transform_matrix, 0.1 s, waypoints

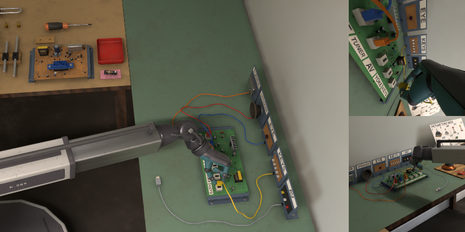R 833 -242 73, -22 -65 -73, 94 -35 3, 0, tips 17 33 122, 16 62 122, 7 33 71, -8 29 64, -17 31 57. Base. Camera 333 -633 1396, 31 44 -84, 88 -48 7
matrix: 0.271 0.937 -0.219 0.833 0.678 -0.347 -0.648 -0.242 -0.683 0.027 -0.730 0.073; gripper: 0.000; thumb: 0.017 0.033 0.122; index: 0.016 0.062 0.122; middle: 0.007 0.033 0.071; ring: -0.008 0.029 0.064; little: -0.017 0.031 0.057
base: 0.000 0.000 0.000

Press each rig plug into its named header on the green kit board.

matrix: 0.256 0.937 -0.236 0.838 0.668 -0.348 -0.658 -0.244 -0.699 0.011 -0.715 0.067; gripper: 0.001; thumb: 0.017 0.040 0.120; index: 0.017 0.056 0.121; ring: -0.008 0.029 0.063; little: -0.016 0.031 0.058
